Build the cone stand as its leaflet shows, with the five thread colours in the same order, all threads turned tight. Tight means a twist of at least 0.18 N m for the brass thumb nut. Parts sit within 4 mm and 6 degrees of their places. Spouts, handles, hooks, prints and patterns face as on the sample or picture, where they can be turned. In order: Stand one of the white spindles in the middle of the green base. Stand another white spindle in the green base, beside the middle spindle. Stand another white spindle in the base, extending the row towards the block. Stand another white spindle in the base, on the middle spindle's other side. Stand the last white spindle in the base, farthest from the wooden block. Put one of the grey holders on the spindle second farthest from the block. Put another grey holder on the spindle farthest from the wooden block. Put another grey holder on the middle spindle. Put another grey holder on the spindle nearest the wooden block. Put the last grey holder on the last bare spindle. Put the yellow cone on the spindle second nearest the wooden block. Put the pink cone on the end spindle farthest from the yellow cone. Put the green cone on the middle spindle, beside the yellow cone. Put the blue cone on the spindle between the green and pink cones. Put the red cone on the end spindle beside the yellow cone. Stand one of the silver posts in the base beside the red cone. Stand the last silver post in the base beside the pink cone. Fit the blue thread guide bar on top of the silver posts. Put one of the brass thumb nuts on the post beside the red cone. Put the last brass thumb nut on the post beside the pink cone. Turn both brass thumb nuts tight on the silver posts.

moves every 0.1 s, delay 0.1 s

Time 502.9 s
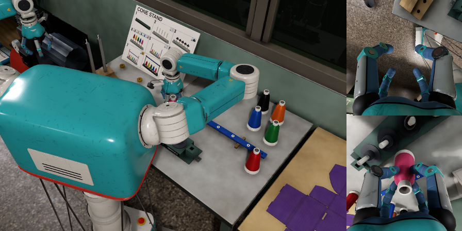C546 R502736497500600500551500586032t500479622i522500622m500524622r476500622e560675455 L366696530500600500592500539058t500535623i535500623m500464623r464500623e307650489

Ri461502471r539502473
R502493497500498500500i461502471r539502473 B500500500
R505483492500495500500i461502471r539502473
R508476488500491500500i461502471r539502473
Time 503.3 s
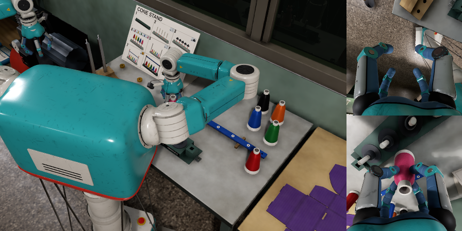C546 R503734496500600500549500587032t500479622i522500622m500524622r476500622e562673454 L366696530500600500592500539058t500535623i535500623m500464623r464500623e307650490

R507473482500487500500i461502471r539502473
R507473479500484500500i462502471r539502473
R506476478500484500500i462502471r539502473
R506481476500484500500i461503471r539503473
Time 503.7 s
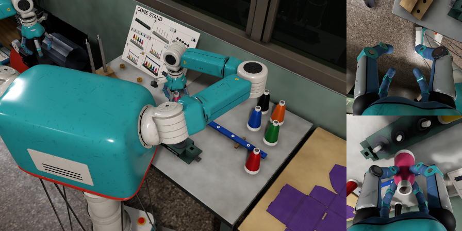C546 R506723488500600500530500595032t500479622i522500622m500524622r476500622e566666447 L366696530500600500592500539058t500535623i535500623m500464623r464500623e307650490

R505485472499484500500i461503471r538503472
R504491470499484500500i461503471m500459468r539503472
R503500470500484500500i462503471r539503472
R503509474500487500500i461503471r538503472
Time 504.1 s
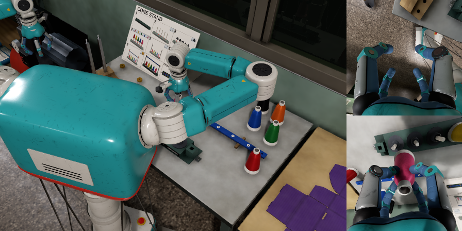C546 R508719476500600500506500600032t500479622i522500622m500524622r476500622e571663439 L366696530500600500592500539058t500535623i535500623m500464623r464500623e307650489

R502516481499491500500i461503471r538503472
R500514488499495501500i461503471r538503472
R500506495i461503471r539503472
R500501498i461503471r539503472
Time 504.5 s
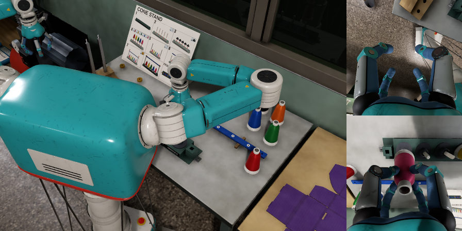C546 R509725469499600500494500600032t500479622i522500622m500524622r476500622e573666436 L366696530500600500592500539058t500535623i535500623m500464623r464500623e307650489

Ri461503471r538503473
Ri461503471r538503472
R500506500i461503471r539503472
R500520499i461503471r539503472
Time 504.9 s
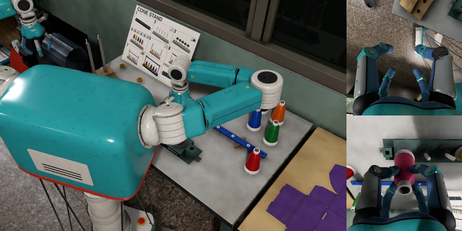C546 R509725469499600500494500600032t500479622i522500622m500524622r476500622e573667436 L366696530500600500592500539058t500535623i535500623m500464623r464500623e307650489

R499530499i461503471r539503472
R499534499i461503471m500458468r539503473
R499530499i461503471r539503473
R500521499i461503471r539503473
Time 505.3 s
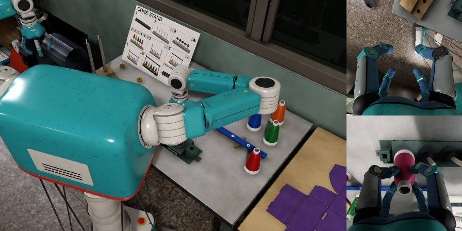C546 R509739468500600499494501600032t500479622i522500622m500524622r476500622e572676436 L366696530500600500592500539058t500535623i535500623m500464623r464500623e307650489

R500514499i461503471r539503473e498507501
R500510499i461503471r539503473e499503501
R500506499501500500500i461503471r539503473
Rt500528483i461503471r539503473
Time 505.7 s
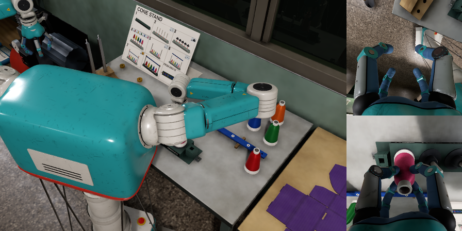C546 R508745468500600500494500600032t500479622i522500622m500524622r476500622e572678436 L366696530500600500592500539058t500535623i535500623m500464623r464500623e307650489

R500502500i461503471m500459468r539503472
Ri461503471r539503473
Ri461503471r539503473
Rt500515493i477502489m500475488r522502490
R500503500t500501500i499500500m500499500r501500500
Rt500499500i501500500m500501500r499500500
R500502499t500498500i502500500m500502500r498500500
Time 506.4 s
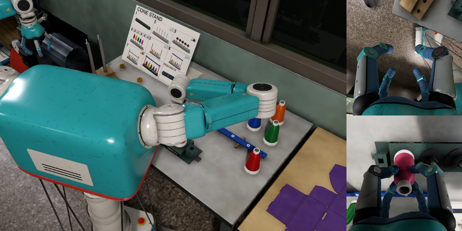C546 R508745468500600500494500600035t500477623i524500623m500526623r474500622e572678436 L366696530500600500592500539058t500535623i535500623m500464623r464500623e307650489

Rt500497500i503500500m500503500r497500500
R500500500t500491500i508500500m500508500r493500500
R500490500t500486499i513500500m500513500r487500500
R500475499t500490500i510500500m500508500r491500501
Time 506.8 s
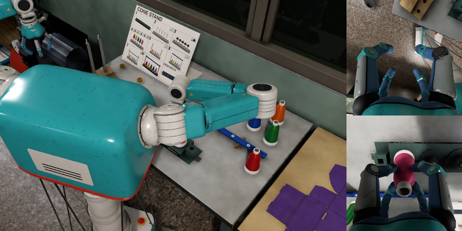C546 R508744469499600500494500600051t500468623i531500623m500533623r467500622e572677436 L366696530500600500592500539058t500535623i535500623m500464623r464500623e307650489

R503466499r496500500
R507466500
R517470501500503500500r501500500
R531474502500507500500
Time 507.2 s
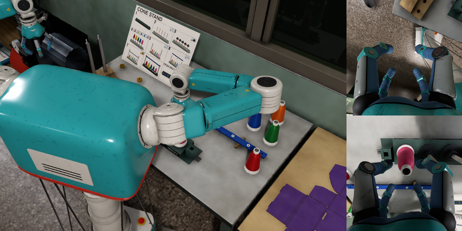C546 R512731469500600500496500600060t500463623i537500623m500537623r463500623e574668432 L366696530500600500592500539058t500535623i535500623m500464623r464500623e307650489

R542478502500512500500
R548482502500516500500
R550485502499517500500
R551489503499518500500
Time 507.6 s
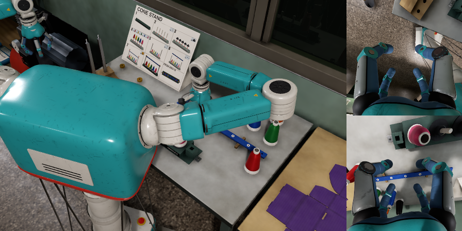C546 R533723470499600500517500599060t500463623i537500623m500537623r464500623e579659415 L366696530500600500592500539058t500535623i535500623m500464623r464500623e307650489

R552494503500518499500
R553499503500518499500
R552503502500517500500
R551507502500517500500
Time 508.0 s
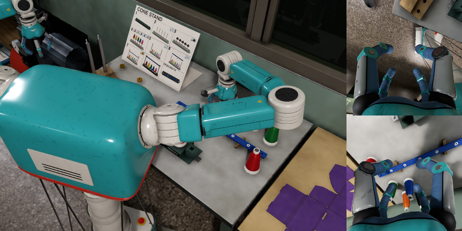C546 R556722472499600499543501590060t500463623i537500623m500537623r464500623e579656405 L366696530500600500592500539058t500535623i535500623m500464623r464500623e307650489

R551510502500518499500
R551513502500518499500e500500497
R551514503500518499500
R550513504501518499500
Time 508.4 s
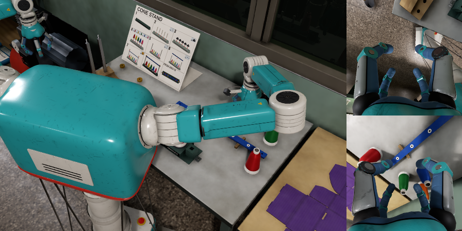C546 R579728473500600499566501575060t500463623i537500623m500537623r464500623e579657403 L366696530500600500592500539058t500535623i535500623m500464623r464500623e307650489

R550513504501517500500
R551511504500516500500
R546508505500513499500
R538506505500508499500
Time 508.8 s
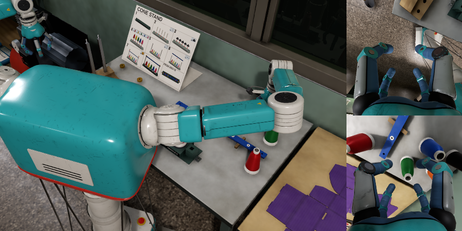C546 R600733476499600500582501557060t500463623i537500623m500537623r464500623e580662409 L366696530500600500592500539058t500535623i535500623m500464623r464500623e307650489

R526503503
R511500501
hold
hold
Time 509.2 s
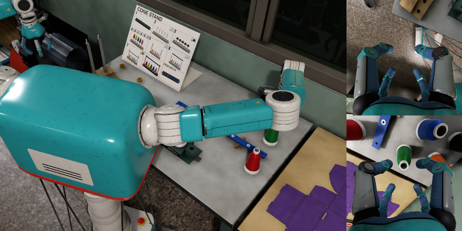C546 R607734477500600500583500555060t500463623i537500623m500537623r464500623e580664412 L366696530500600500592500539058t500535623i535500623m500464623r464500623e307650489

hold
hold
R501499500
hold
hold
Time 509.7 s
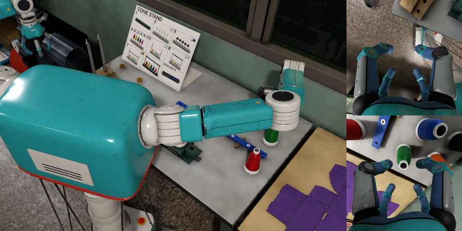C546 R607734477500600500583500555060t500463623i537500623m500537623r464500623e579664412 L366696530500600500592500539058t500535623i535500623m500464623r464500623e307650489

hold
R499510499t500505500i496500500m500496500r505500500
R499522498
R500530498t500505500i496500500m500496500
R500531499t500505500i496500500m500496500r504500500
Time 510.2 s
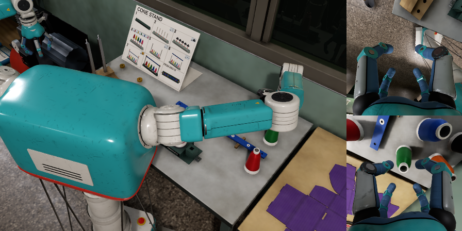C546 R607741477500600500583500555053t500467623i534500623m500534623r467500623e579668413 L366696530500600500592500539058t500535623i535500623m500464623r464500623e307650489

R499525499t500504500i496500500m500496500r504500500
R500518499t500505500i496500500m500496500r504500500
R500512499t500504500i496500500m500496500r504500500
R500509499t500504500i496500500m500496500r504500500
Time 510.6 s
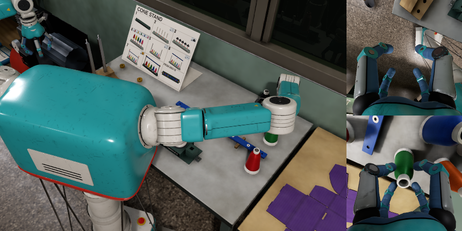C546 R607751476500600500583500555043t500473623i530500623m500530623r472500623e579673415 L366696530500600500592500539058t500535623i535500623m500464623r464500623e307650489

R500505500t500504500i496500500m500496500r504500500
R500502500t500504500i496500500m500496500r504500500
Rt500499500i496500500m500501500r502500500
Ri496500500r499500500
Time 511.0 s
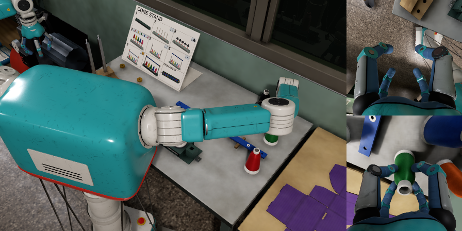C546 R607754477500600500583500555040t500475623i525500623m500528623r475500623e579674415 L366696530500600500592500539058t500535623i535500623m500464623r464500623e307650489

Rt500506498i493500498m500492498r508500498
Rt500520491i476500488m500474488r525500487
R499498499t500524488i469500482m500467482r533500481
R497492499
R494486500i472500483m500469483
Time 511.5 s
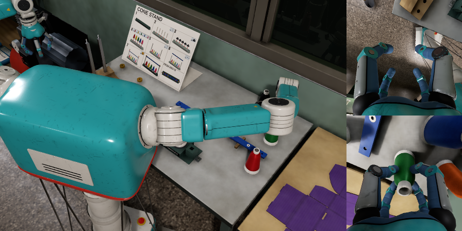C546 R607753476500600500583500555035t500478623i522500622m500526622r476500622e579673415 L366696530500600500592500539058t500535623i535500623m500464623r464500623e307650489

R481480503500498500500
R468478505500496500500t500523487i470500482m500467481r533500480
R458477505500493500500t500526485i467500478m500464478r537500476
R453477506500489500500t500528482i464500474m500461473r539500472
